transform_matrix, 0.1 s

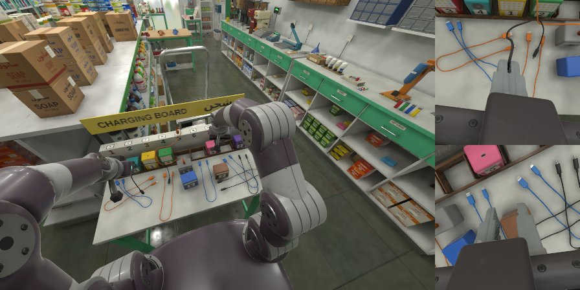R 510 -178 230, 34 -9 -94, -25 -97 0, 26. L 420 226 275, 54 0 -84, -12 -99 -8, 3. Base. Camera 17 -22 776, 64 -19 -74, -29 -96 0
right matrix: 0.909 -0.247 0.337 0.510 -0.231 -0.969 -0.087 -0.178 0.348 0.001 -0.938 0.230; gripper: 0.026
left matrix: 0.831 -0.124 0.542 0.420 -0.148 -0.989 0.000 0.226 0.536 -0.080 -0.841 0.275; gripper: 0.003
base: 0.000 0.000 0.000

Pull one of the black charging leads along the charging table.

left matrix: 0.846 -0.108 0.522 0.416 -0.127 -0.992 0.000 0.215 0.518 -0.066 -0.853 0.268; gripper: 0.000
